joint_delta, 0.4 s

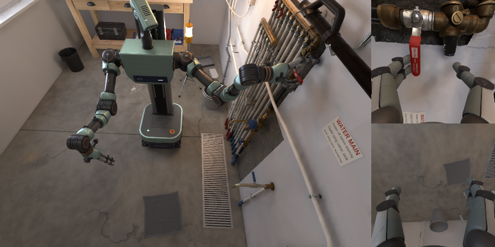R joints 57 0 58 0 -115 -90, 656 -237 708, 0 0 -100, 0 100 0, 126, tips 0 -75 146, 12 74 147, -12 74 147. L joints 68 43 85 -54 -90 -154, 425 727 1198, -13 99 0, -2 0 100, 80, tips 0 49 145, 12 -48 146, -12 -48 146. Torso joints 435. Camera 1001 256 1624, -57 -1 -82, -4 100 2

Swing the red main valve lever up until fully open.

R498502503503499499500 L545490499487504622495t500500500i500501501m500501500
